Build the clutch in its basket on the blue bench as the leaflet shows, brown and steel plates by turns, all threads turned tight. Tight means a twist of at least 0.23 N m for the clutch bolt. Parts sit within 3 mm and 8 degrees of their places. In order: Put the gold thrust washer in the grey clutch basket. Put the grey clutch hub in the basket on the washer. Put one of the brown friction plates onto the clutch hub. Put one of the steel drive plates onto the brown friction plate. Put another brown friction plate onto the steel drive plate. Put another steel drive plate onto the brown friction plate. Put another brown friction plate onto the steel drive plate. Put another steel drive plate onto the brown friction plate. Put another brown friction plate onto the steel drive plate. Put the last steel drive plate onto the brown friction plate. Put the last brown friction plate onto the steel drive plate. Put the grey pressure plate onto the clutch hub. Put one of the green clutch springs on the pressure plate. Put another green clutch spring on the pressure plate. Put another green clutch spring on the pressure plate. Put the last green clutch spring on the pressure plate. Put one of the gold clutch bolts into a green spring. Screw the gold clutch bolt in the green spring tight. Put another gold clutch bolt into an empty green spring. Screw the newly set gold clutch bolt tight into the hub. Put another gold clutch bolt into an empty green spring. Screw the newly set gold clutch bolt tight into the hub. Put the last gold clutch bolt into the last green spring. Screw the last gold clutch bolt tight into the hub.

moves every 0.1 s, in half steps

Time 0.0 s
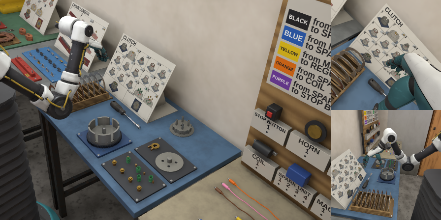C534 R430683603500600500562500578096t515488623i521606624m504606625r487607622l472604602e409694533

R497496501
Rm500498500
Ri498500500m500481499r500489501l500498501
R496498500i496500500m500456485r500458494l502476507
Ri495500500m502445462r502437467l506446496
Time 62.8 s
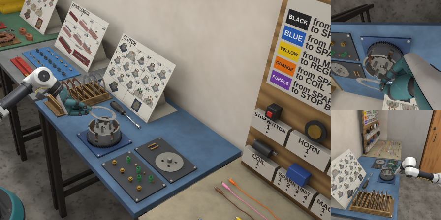C534 R436710548599511500489599499000t515541624i516553625m507545563r490543556l478542551e335703507

R495538482498484492500
R499538494
R499528502
hold
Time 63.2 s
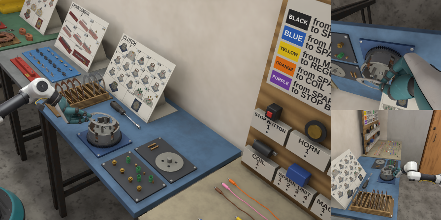C534 R436718547600509504491600498000t515541624i516553625m507545563r490543556l478542551e331702501

hold
hold
hold
hold
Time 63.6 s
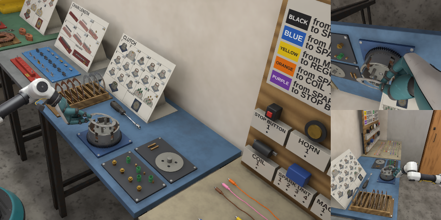C534 R436718546600509504491600498000t515541624i516553625m507545563r490543556l478542551e330703501

hold
R501496503
hold
hold
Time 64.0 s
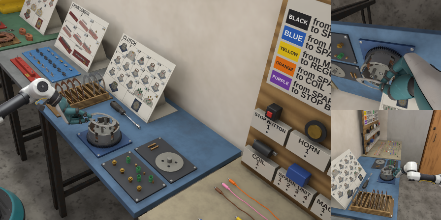C534 R436718546600509504491600498000t515541624i516553625m507545563r490543556l478542551e331703501

hold
R499508502506500494500
R501518503513502491500
R501526503519502488500
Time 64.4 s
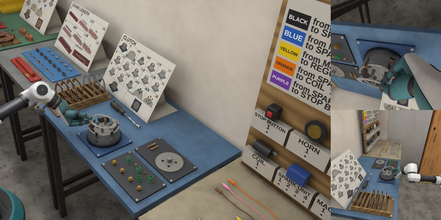C534 R437720547600505504495600504000t515541624i516553625m507545563r490543556l478542551e329703500

R501528506522502488500
R500526504514502492500
R498518503
R499512502
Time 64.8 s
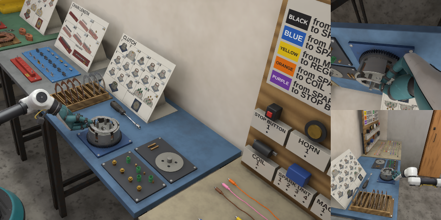C534 R437725547600500502500599513000t515541624i517552625m507545563r490543556l478542551e326704500

R499512502
R498514503i502490496
R500514504
R499512502
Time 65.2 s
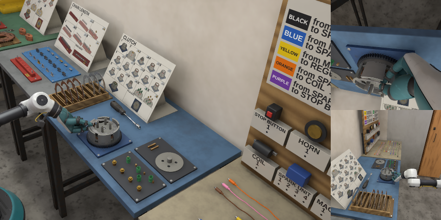C534 R437729547600500503499599513000t515541624i517552625m507545563r490543556l478542551e325705501

R499510502
R499512502
R499512502
R498510503
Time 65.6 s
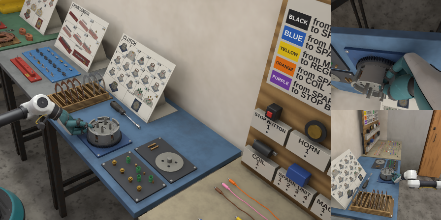C534 R437731547600500503500599513000t516541624i517552625m507545563r490543556l478542551e324706502

R499510502
R499508502
Ri501492497
hold
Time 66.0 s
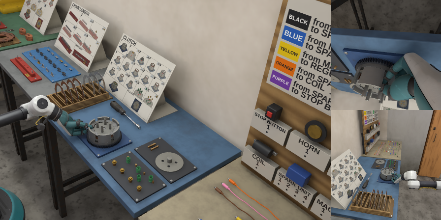C534 R437732547600500503500599513000t515540624i517551625m507545563r490543556l478542551e324706503

hold
R499500502t501508498i500496499
R501498503t501500500i500500499
Rt500498500i500502500
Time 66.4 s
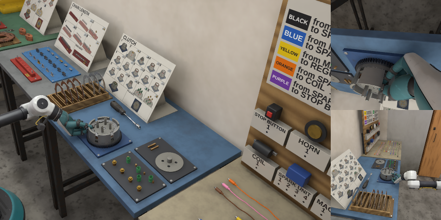C534 R437732547600500503500599513000t515538625i517551625m507545563r490543556l478542551e324706503

R499498502
R488498500
R478498498
R469498497
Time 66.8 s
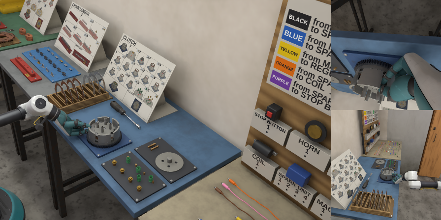C534 R434733547600500503499599513000t515537625i517553625m507545563r490543556l478542551e323706501

R467494496t501498500i500504500
R473476497t501497500
R486456500500502500500i499504500m500500502r500499504l500499501
R495438511500506504500t500498500i499503501m500499507l501498505
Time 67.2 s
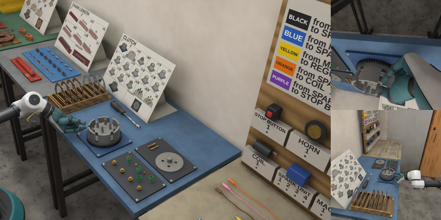C534 R429727546600501502499599513002t515534625i517557625m507544564r490542558l478541551e320705497

R506430525498512511500i499503501m500499505r500497504l500498504
R515440547498526522500m500498505r500499505l501498506
R519456567496536533500m500499504r500499505
R521466579497542538500r500501503l501500504
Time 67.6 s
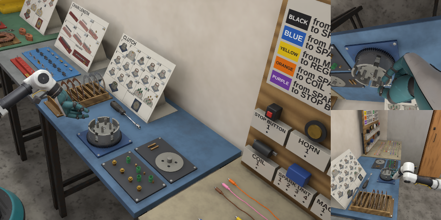C534 R432717555597518482484598512003t515534625i516560626m507542571r490540564l479539558e329707517

R522468585501548539500m500500502r500500502l500500502
R519468586508552536500m500501502
R514470582517558530500
R508474574523560524500
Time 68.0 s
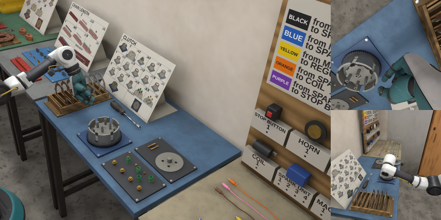C534 R436712571576542450469590530003t515534625i516560626m507543573r490540566l479539560e344696552

R504474569527562522500m499500501
R500476564529562518500
R497478557531564515500m500500501
R491482551530562512500
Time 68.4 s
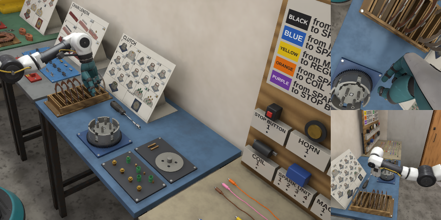C534 R435709584541562434479577560003t515534625i516560626m506543574r490540566l479539560e354677567

R489480547530562512500
R485482542533562511500
R479482537533564511500
R473484531533562511500
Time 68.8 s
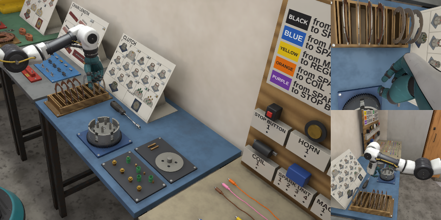C534 R430707593505579439505561579003t515534625i516560626m506543574r490540566l479539560e359666570

R471484527536562511500
R464486522537560512500
R459486516539556513500
R453488510541556514500
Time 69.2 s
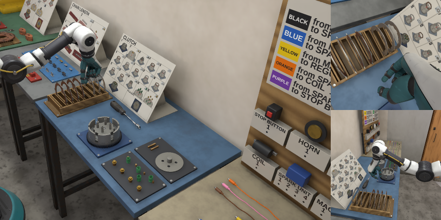C534 R422705598477592467536540584003t515534625i516560626m506543574r490540566l479539560e359674562

R448490507544556513500
R443492504547552516500
R436492500551546516500
R431494494554542515500
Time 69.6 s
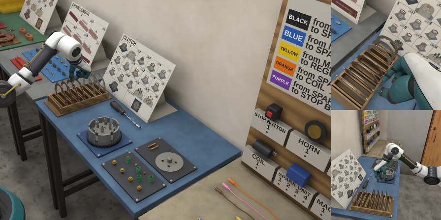C534 R410704600463592510563517576003t515534625i516560626m506543574r490540566l479539560e355690540

R427496492555538514500
R437506491549530512500
R456528491536520511500
R479546492520512506500
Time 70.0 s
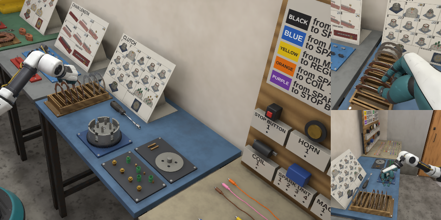C534 R398707599461581544576501565003t515534625i516560626m506543574r490540566l479539560e346696510

R497548493508506503500
R503536495
R501516498
hold
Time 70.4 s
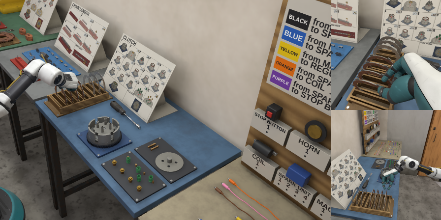C534 R399714598461580546577500564003t515534625i516560626m506543574r490540566l479539560e342698507

hold
hold
R494508506
R488520511
R486524515
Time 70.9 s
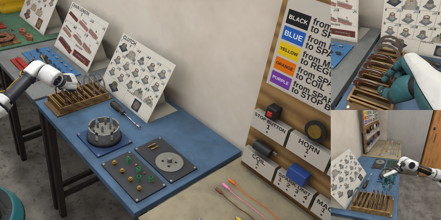C534 R398716599461580546577500564003t515534625i516560626m506543574r490540566l479539560e341699508

R486520515
R491510511
hold
hold
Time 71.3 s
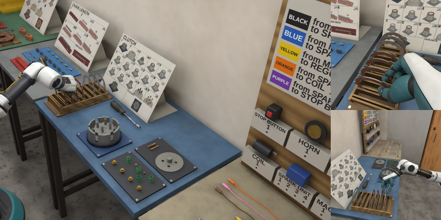C534 R396719601461580546577500564003t515534625i516560626m506543574r490540566l479539560e338702511

Rt499506500i500494500
hold
Rt500506500i501493500
Rt501506499i501495499
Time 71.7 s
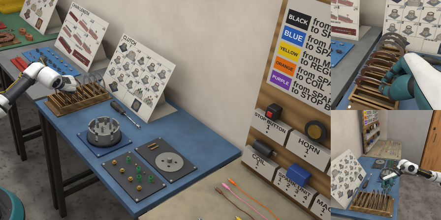C534 R397719601461580546577500564000t515538625i516555626m506543574r490540566l479539560e338702511

Rt501505498i501494498m500500499
Rt501509496i501491496m500500497r500500498l500500498
Rt501510496i502489496r500500497l501500497
Rm500500497
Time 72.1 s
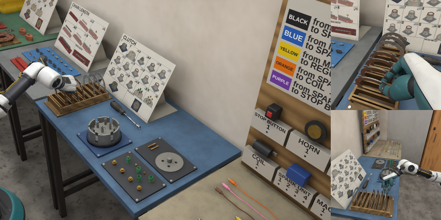C534 R396719601461580546577500564000t515540624i516553625m506543572r490540564l479539558e338702511

Rm500500497r500500497l501501497
Rm500500497r500500497
Rm500500497l500500498
R497494501m500500497r500500497l500500498
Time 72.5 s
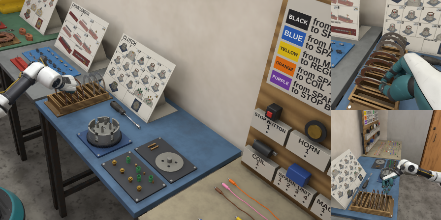C534 R396719601461580546577500564000t515540624i517553626m507543568r491540560l479540555e338702511

R497480501
R497464501m500500497r499501497l500501498
R497448501
R497440501
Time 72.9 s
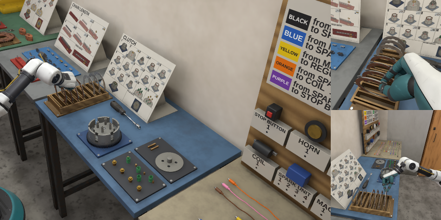C534 R396713601462580546577500564000t515540624i517553626m507543565r490541557l479540552e341700510

R497434501m500501498r500501499l500501499
R499430502
R502416501498498499500
R508408503494496498500t502510497m500501499r500501499l500501499
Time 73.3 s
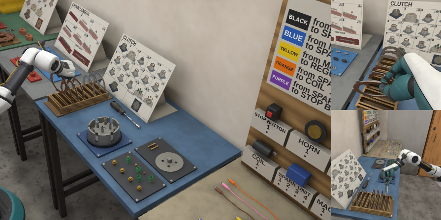C534 R397698601462580546577500564000t515540624i517553626m507544563r490542557l478541552e347695509

R528432504480486494500
R549468505465478492500
R560496510457472489500
R561508513453470489500
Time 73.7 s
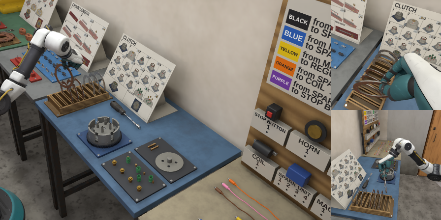C534 R406690601462590523568511573000t515540624i517553626m507545562r490542556l478542551e356689530

R557512508454466487500
R550512503456462487500
R545514496459460486500
R542514494461458487500
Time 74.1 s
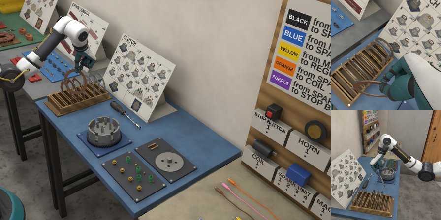C534 R418694600468594484549530582000t515540624i517553626m507545562r490542556l478542551e361677555

R541514491464456486500
R540514490465454487500
R535516486468452487500
R528514482469452485500
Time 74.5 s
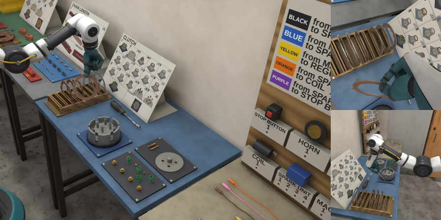C534 R427697597486588454524548584000t515540624i517553626m507545562r490542556l478542551e362664567

R526514478471450486500
R522514476471450489500
R522514473473450490500
R518514471474450488500
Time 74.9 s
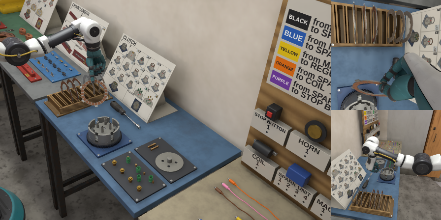C534 R434700591512576437499564577000t515540624i517553626m507545562r490542556l478542551e362660571

R512512470474450488500
R506514464474450488500
R506512461476450489500t503509497r500501500
R506512457476448489500
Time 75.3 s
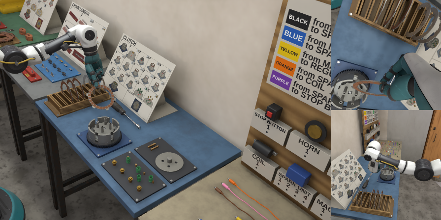C534 R438703584542563434479577560000t515540624i517553626m507545562r490543556l478542551e358669569

R503510454477450488500
R501512451475450487500
R496512447476452485500
R495512445479452484500
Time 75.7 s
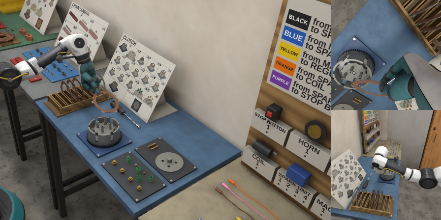C534 R440705575570547446469588536000t515540624i517553626m507545562r490543556l478542551e352685560

R493512441480450483500
R491510435480450480500
R487512430482450477500
R483512425486452474500
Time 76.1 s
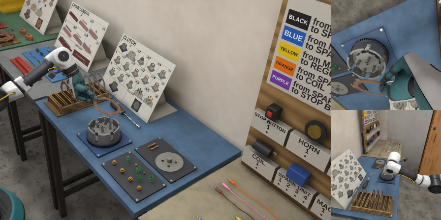C534 R440708562591529470473596513000t515540624i517553626m507545562r490543556l478542551e343700540

R480512423489452472500
R481512426491454473500
R483522444493464481500
R488534466496476488500
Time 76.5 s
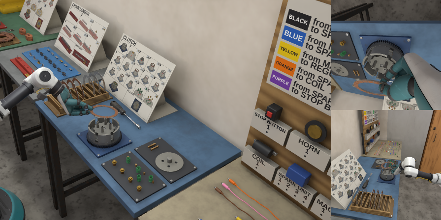C534 R437711548599511500489599500000t515540624i517553626m507545562r490543556l478542551e334702505

R494540487
R498536499
R500522504
R499508502500500500500
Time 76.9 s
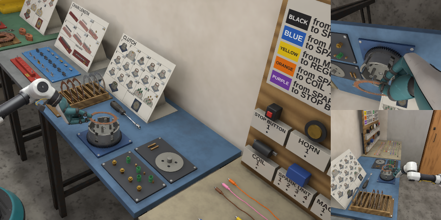C534 R436718547600509504491600499000t515540624i517553626m507545562r490543556l478542551e331703501

hold
hold
hold
hold
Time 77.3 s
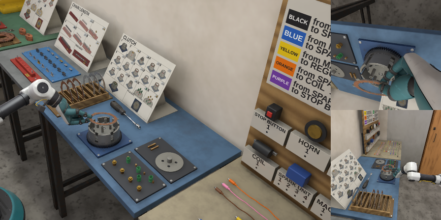C534 R436719546600509504491600499000t515540624i517553626m507545562r490543556l478542551e330703501

R498502503505502503500
R500510504513504506500
R501518506518504509500
R501522506520504510500
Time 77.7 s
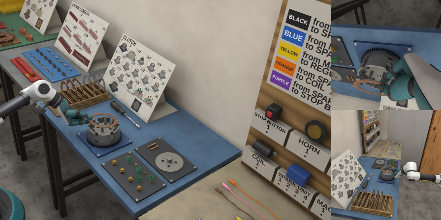C534 R436721547599512503488599507000t515540624i517553626m507545562r490543556l478542551e331702500

R500520504515504507500
R499516502
R499512502
R498510503
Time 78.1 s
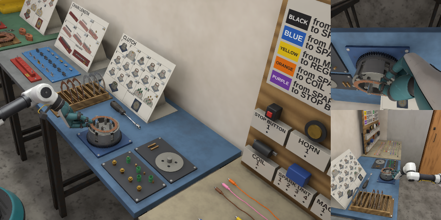C534 R437725547599515502485598514000t515540624i517553626m507545562r490543556l478542551e331702500

R497512501
R497514501
R499516502
R501512503t503511497
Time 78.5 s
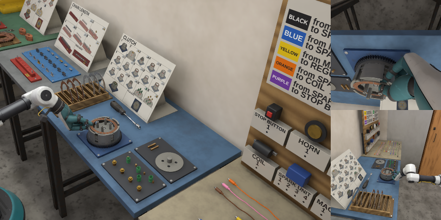C534 R437729547599515502485598514000t515539624i517552625m507545562r490543556l478542551e330703501

R499510502
R498508503t503507498i500495498m500500501
Ri500496498r500500501l501499501
Rt503509497i500495498m500499502
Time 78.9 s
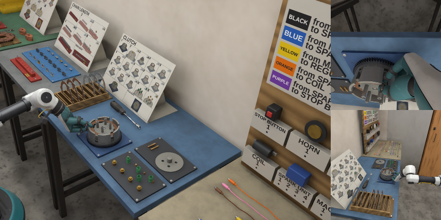C534 R437731547599515502485598513000t515538625i517552625m507545563r490543556l478542551e329704502

Rt503510497i501494498
Rt503511496i501493497m500499500
Rt503508497i501494498m500500499
R501496503t501503499i500498499
R501494503t500499500i500501500m500501500
